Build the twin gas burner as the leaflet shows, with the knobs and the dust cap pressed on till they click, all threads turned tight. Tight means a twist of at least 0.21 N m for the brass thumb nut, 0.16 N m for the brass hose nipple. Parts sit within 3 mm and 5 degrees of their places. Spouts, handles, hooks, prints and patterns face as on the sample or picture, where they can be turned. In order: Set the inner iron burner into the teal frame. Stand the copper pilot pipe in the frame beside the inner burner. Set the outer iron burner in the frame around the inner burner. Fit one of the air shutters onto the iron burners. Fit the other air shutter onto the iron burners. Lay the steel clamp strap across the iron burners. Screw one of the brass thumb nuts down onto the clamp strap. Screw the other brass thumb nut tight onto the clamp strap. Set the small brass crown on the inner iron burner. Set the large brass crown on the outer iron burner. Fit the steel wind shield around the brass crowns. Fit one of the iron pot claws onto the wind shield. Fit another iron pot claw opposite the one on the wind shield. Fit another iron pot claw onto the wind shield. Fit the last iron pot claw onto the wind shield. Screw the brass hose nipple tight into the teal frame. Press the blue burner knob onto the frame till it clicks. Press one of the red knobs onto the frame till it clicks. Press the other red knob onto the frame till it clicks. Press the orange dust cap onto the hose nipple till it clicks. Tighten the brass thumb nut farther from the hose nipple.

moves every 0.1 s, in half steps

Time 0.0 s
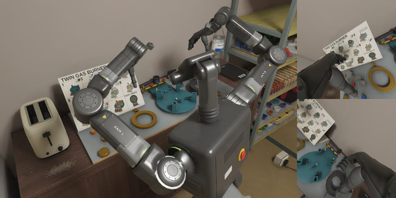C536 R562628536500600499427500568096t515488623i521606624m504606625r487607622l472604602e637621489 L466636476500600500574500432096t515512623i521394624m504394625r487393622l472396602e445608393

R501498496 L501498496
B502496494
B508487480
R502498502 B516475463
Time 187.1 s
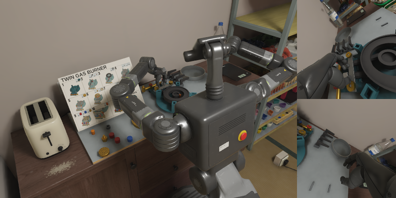C536 R594670558500600500470500596033t515523624i524571626m507571625r490540566l479540559e669645502 L509690551500600500438500421026t514470622i524429625m506430625r490460562l479461556e459648463

L489502480t500517502r500499501l500499501
L485502479t502520503
L481502480t503523503
L477500482t503527504
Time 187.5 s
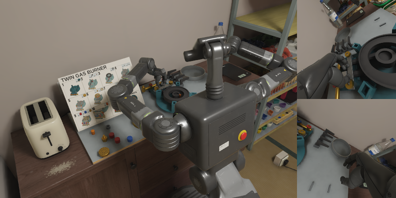C536 R594670558500600500471500596033t515523624i524571626m507571625r490540566l479540559e669645502 L509690549501600501438501422019t514464621i524429625m506430625r490459563l478461557e457649461

L474500483t503532504
L474500485t502537504
L471500489t501541503
L471502491t499545503
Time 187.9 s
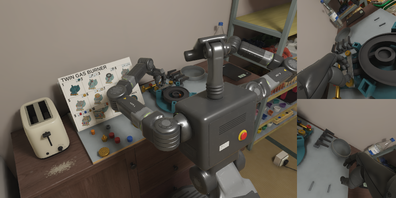C536 R594670558500600500471500596033t515523624i524571626m507571625r490540566l479540559e669645502 L507690549501600501438501422016t520461620i524429625m506430625r490459563l478460557e456649460

Lt497548502e496494497
Lt493549502
Lt493549501
Lt491549501
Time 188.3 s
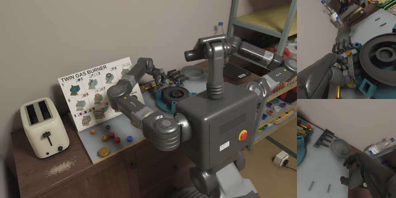C536 R594670558500600500471500596033t515523624i524571626m507571625r490540566l479540559e669645503 L507690549501600501438502421019t523463621i524429625m506430625r490459563l478460557e456648460

L478504488t490548501
L490504498t490546501
L502504511t490545500
L511506508t489542500
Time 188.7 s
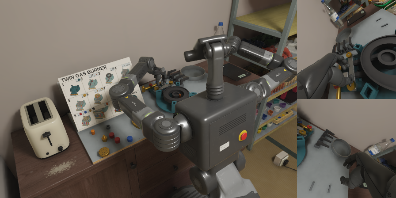C536 R594669558500600500470500595033t515523624i524571626m507571625r490540566l479540559e669645503 L509689551501600501439501421030t520474624i524429625m506430625r490459563l478460557e458648462

L513506494t490535499
L501508474t491528498
L487506457t495523498
L469504454t499522499
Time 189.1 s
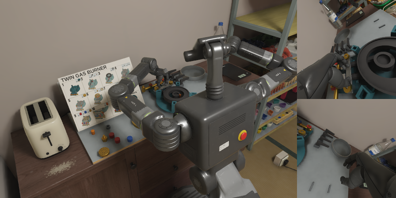C536 R594670558500600500470500596033t515523624i524571626m507571625r490540566l479540559e669645503 L511690548501600501438501422026t509470621i524429625m506430625r490459563l478460557e458648461

L456502460t503525501
L446502474t505530502e474498477
L442502486t504535504
L501496494500500500500t503541505i500498500m500497500
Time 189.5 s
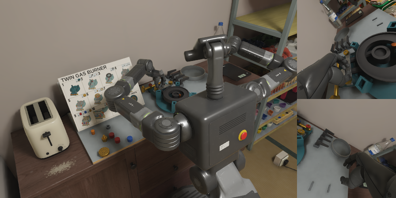C536 R595670558500600500471500596033t515523624i524571626m507571625r490540566l479540559e670645502 L506691546501600501438501422013t520457617i524429625m506429625r490459563l478460557e453649458

Lt498543506r500500502l500500501
Lt499540505
Lt498503501l500500501
Lt499493501l501500501
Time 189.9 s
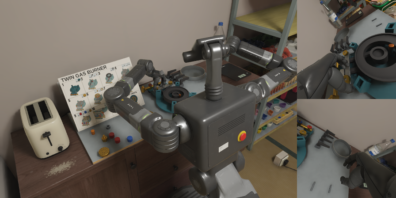C536 R593669557500600500470500595033t515523624i524571626m507571625r490540566l479540559e669645503 L507690545501600501438502422052t516494624i524427625m506427625r490459565l478461559e454649458

Lt499488500r500500501
Lt500489500
Lt500492500
Lt500499500
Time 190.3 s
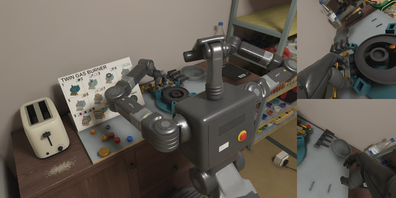C536 R594670558500600500470500596033t515523624i524571626m507571625r490540566l479540559e669645502 L508690545501600501437501422040t516482624i524427625m506427625r490459566l479461559e454649459

L493496495t499496500i500502500m500502500
L488496490500498502500t500497500i499501500m500501500
L482498489t500490498i499504499m500504499r500500498l500500499
L479500492500498502500t501483496i499509498m500508498r500500497l500500497
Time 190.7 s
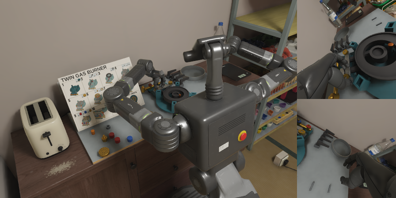C536 R594669558500600500470500596033t515523624i524571626m507571625r490540566l479540559e669645502 L506690544500600500438500421030t517475623i523430624m506430624r490459565l479461559e453648458

L480502499t501481495i499510498m500510497
L481502507t497505501i501496501m500497501r499500500l501500500
L484500509t494510503r500500502l500500502
Lt491511503r500500502
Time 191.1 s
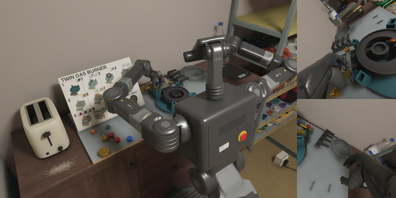C536 R594669558500600500470500596033t515523624i524571626m507571625r490540566l479540559e669645502 L502691545500600500439500421034t517478625i524429625m506430624r490460565l479461558e452649457

L496500501t493506501r500500502l500500502
hold
Lt501498499
hold
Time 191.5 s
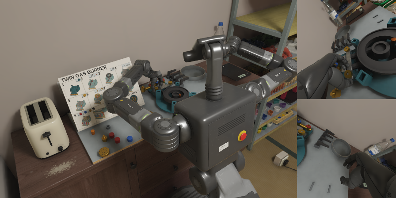C536 R594669558500600500470500596033t515523624i524571626m507571625r490540566l479540559e669645502 L502691545500600500438500421036t513480625i524428625m506429625r490460566l479461560e452649457

Lt502497500
L500498498
L502498498t502498500
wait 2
L495496495500498500500t501497499
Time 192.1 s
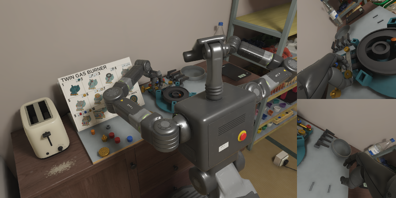C536 R594669558500600500470500596033t515523624i524571626m507571625r490540566l479540559e669645502 L502691545500600500439500421036t515479625i524428625m506429625r490460566l479461560e453649457

L489496492
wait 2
Lt500501500
Lt500501501
hold
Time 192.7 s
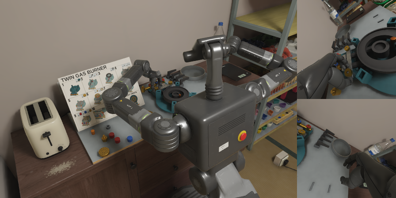C536 R594669558500600500470500596033t515523624i524571626m507571625r490540566l479540559e669645502 L501691544500600500439500421034t515477624i524428625m506429625r490460566l479461560e452649456

L499498496500480500500t500498500i500501500
L499498496500448500500t500499500m500500501
L499496496500422500500t500495500i500503501m500503501e496486497
L500496498500410500500t500490500i500508500m500509500e509498508
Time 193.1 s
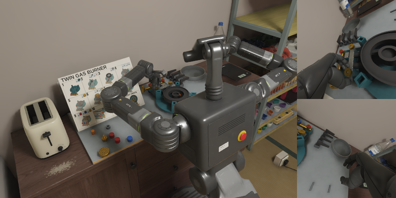C536 R594669558500600500470500596033t515523624i524571626m507571625r490540566l479540559e669645502 L501691544499600500467499406031t515475624i524430625m506429626r490460566l479461560e450647455

L500496498500418498500t500497500i500502500m500502500
L500496498502452498500t501486496i499507498m500507497r500500498l500500499
L500498498500482500500t503472489i498513496m500512495r500500497l500500497
Lt506460481i497519493m499518492r500500497
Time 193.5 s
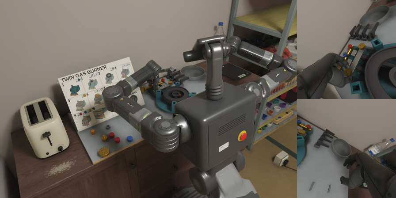C536 R594669558500600500470500596033t515523624i524571626m507571625r490540566l479540559e669645502 L501691544500600500504500400019t514470624i524435625m506437624r490460565l479461558e452647457

L500496500500510500500m499515493r500500497l501500497
L500496500500534500500t507461481i497519493m500516493r500500497
L498498500500556498500r500500497l501499498
L500498500500566498500i498520493r500500497l500499498
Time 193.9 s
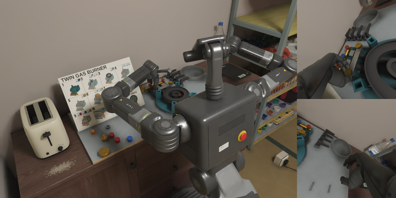C536 R594669558500600500470500596033t515523624i524571626m507571625r490540566l479540559e669645502 L501691544500600500484500401017t517469624i523435625m506439623r490460561l479460555e451648456

L502498498500566498500t503461480i498521492l500500498
L505498497500566500500t499461480m499512494r500499497l500500498
L507498497500568500500
L507496495500570498500t494463481i497523491m500510495l500499498e523510520
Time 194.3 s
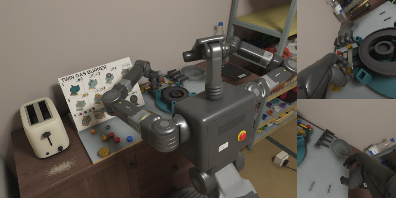C536 R594669558500600500470500596033t515523624i524571626m507571625r490540566l479540559e669646502 L500691544499600499442499418014t524467623i525434625m505442623r490459558l479460553e452652456

L507496497500570498500t492464482i496523491r499499499
L509496497500570498500
L509496495500570498500t488465483i496524491r500499499l500499499
L509496493500570498500t485466482m501507496r500499499
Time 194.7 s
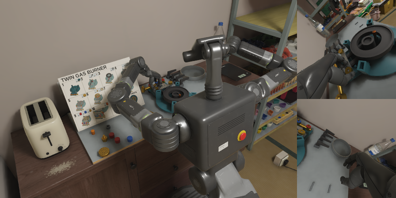C536 R594670558500600500470500596033t515523624i524571626m507571625r490540566l479540559e670646502 L500691545499600500412499453011t529465623i524433625m505444622r490458557l478459551e459653462

L510494492500560498500
L510494490500538498500t480468483i497523491m501504497
L508494487t479469484i498521493m501501498
Lt478470485i498520493m501500499
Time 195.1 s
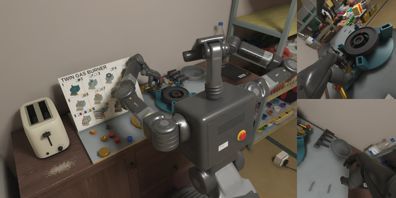C536 R594670558500600500470500596033t515523624i524571626m507571625r490540566l479540559e670646502 L500691546500600501403500476009t532463622i524432625m505447622r490457556l478458551e466653467

L508494487498506500500t478472486i498522493
Li497525491
hold
Lt486475489i498521493
Lt492490497i499509498m501500500
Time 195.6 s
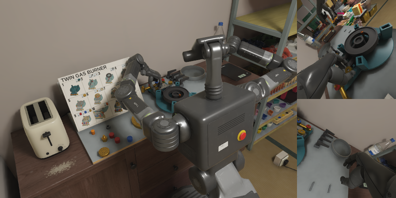C536 R594670558500600500470500596033t515523624i524571626m507571625r490540566l479540559e670646502 L500691546500600500403500476009t532463622i524432626m505446622r490457556l478458551e466653467

L508494487498510500500t500501500i500499500m500499500
Lt499501500m500498500
Lt498502500i500498500m500497500
Lt498502500i500498500m500496501
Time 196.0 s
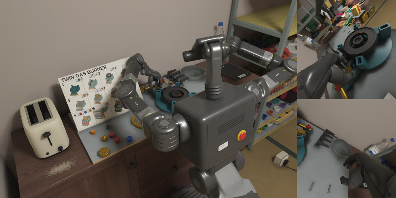C536 R594670558500600500470500596033t515523624i524571626m507571625r490540566l479540559e670646502 L500691546500600500402500478011t534465622i524429626m504447621r490457556l478458551e467652467

Lt497505501i500496500m500492501
Lt491512502i500493500m500483503r500502503l500501501
Lt487511502m501480503r500502506l501502505
Lt488507502i500495500m504478504l500502504
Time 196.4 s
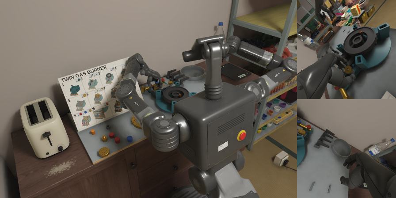C536 R593669558500600500470500595033t515523624i524571626m507571625r490540566l479540559e669646502 L499691545499600500402499478028t525475624i524424626m504441622r490459559l478459552e467652467

L516494489500504498500t492502501m504478504l501501506
L503498494t495500500i500502499m502495501r500500502
Lt497500500i500505500m500505500r500500502l501501504
Li500506500m499508500r500500502l500500502
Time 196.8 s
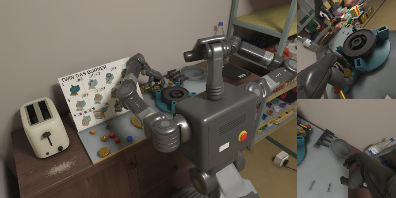C536 R594669558500600500471500596033t515523624i524571626m507571625r490540566l479540559e670645502 L501691544500600500402500480038t516477624i524424625m507424625r490459563l479461558e467652467

Li500505500r500500502l500500501
L500496498r500500502
L501484496
L501472496e502480502
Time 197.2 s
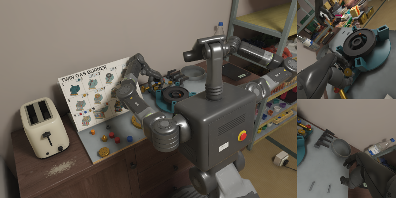C536 R594670558500600500470500596033t515523624i524571626m507571625r490540566l479540559e669645502 L501690544500600500402500480033t515477625i524429625m506429625r490460566l479461559e467652468

L498464498e504474503
L498464498
L500474498
hold
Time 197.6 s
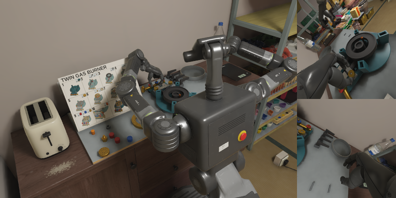C536 R594669558500600500470500596033t515523624i524571626m507571625r490540566l479540559e669645502 L501684544500600500402500480033t515477625i524429625m506429625r490460566l479461559e467648468

hold
hold
L497478491500498500500t500505500i500496500m500495500
L493460484500494500500t500510500i500490500m500490500
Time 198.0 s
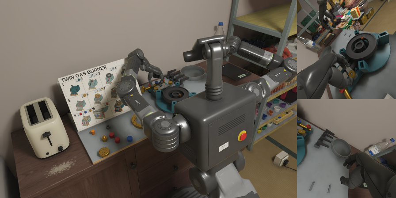C536 R594670558500600500470500596033t515523624i524571626m507571625r490540566l479540559e669645502 L501683544500600499402500480036t515478625i524428625m506428625r490460566l479461559e467647468

L476460461500484500500t500515500i500485500m500485500
L461474434500476500500i500489500
L450488414500468500500e392512412
L446498403500464498500e394512396
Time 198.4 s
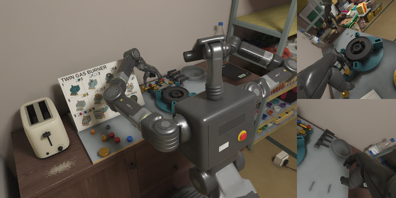C536 R594669558500600500470500596033t515523624i524571626m507571625r490540566l479540559e669645502 L494677533500600500406500465064t515493625i524414625m506413625r490460566l479461559e451648456

L445506397500462498500e404512386
L445506397500462500500
L445506397498460500500
L445506397498460500500
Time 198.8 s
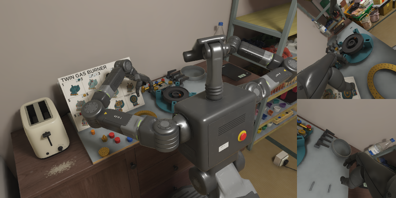C536 R594669558500600500470500596033t515523624i524571626m507571625r490540566l479540559e670645502 L483679512500600500420500440065t515493625i524413625m506413625r490460566l479461559e433650431

L443506399500462500500
L443506399500462500500
L441506396498460498500e477492366
L441504396498460500500
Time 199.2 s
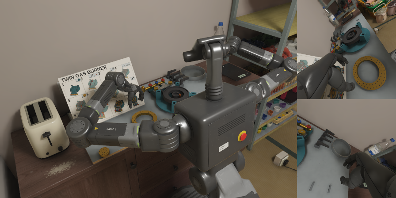C536 R594670558500600500470500596033t515523624i524571626m507571625r490540566l479540559e669646502 L471680491500600500440500420065t515493625i524413625m506413625r490460566l479461559e426650404

L441504396500460500500
L445506399500462500500
L443506399498462500500
L441506398498460500500
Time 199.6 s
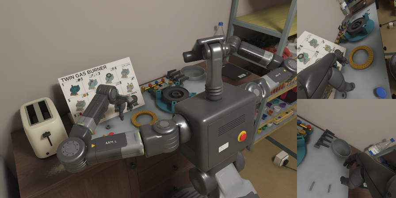C536 R594669558500600500470500596033t515523624i524571626m507571625r490540566l479540559e669646502 L459682470500600500465501406065t515493625i524413625m506413625r490460566l479461559e428648375

L443508399498460500500
L443506399500462500500
L443506399498460500500
L442506401498460500500e580482390
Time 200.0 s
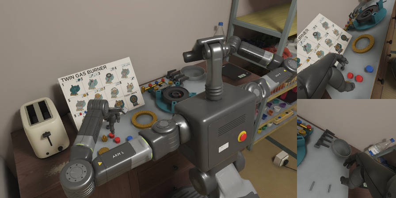C536 R594669557500600500470500596033t515523624i524571626m507571625r490540566l479540559e669646502 L448683449501600500494500400065t515493625i524413625m506413625r490460566l479461559e441644348

L444512403500462500500e586488405
L445520407500464502500e586490418
L458532428498472502500
L476542461498484500500
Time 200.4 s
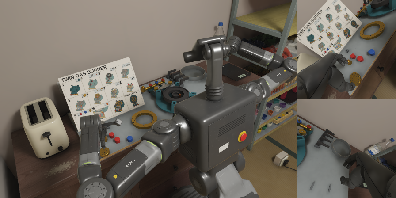C536 R594669557500600500470500596033t515523624i524571626m507571625r490540566l479540559e669646502 L437688430500600500519500402065t515493625i524413625m506413625r490460566l479461559e458642331

L492536488
L496520499
hold
hold
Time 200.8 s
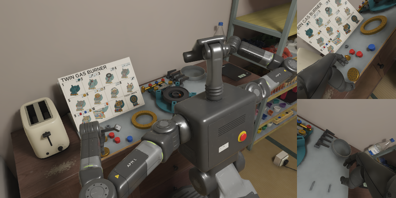C536 R594669557500600500470500596033t515523624i524571626m507571625r490540566l479540559e669646502 L436693429500600500521500402065t515493625i524413625m506413625r490460566l479461559e460641330

hold
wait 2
L497500506
hold
hold
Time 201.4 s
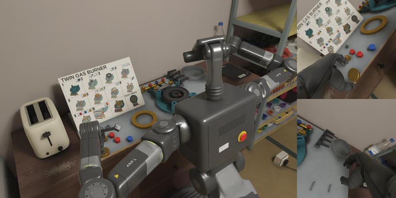C536 R594669557500600500470500596033t515523624i524571626m507571625r490540566l479540559e669646502 L436693429500600500521500402065t515493625i524413625m506413625r490460566l479461559e459641330

hold
L500512502
L500526502
L500534502
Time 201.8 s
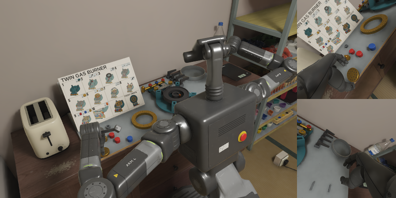C536 R594669557500600500470500596033t515523624i524571626m507571625r490540566l479540559e669646502 L436695429500600500521500402065t515493625i524413625m506413625r490460566l479461559e459641331

L500534500t500498500i500503500m500503500
L500534500t500492500i500509500m500508500
L500528500t500494500i500507500
L500516500t500495500i500502500m500502500
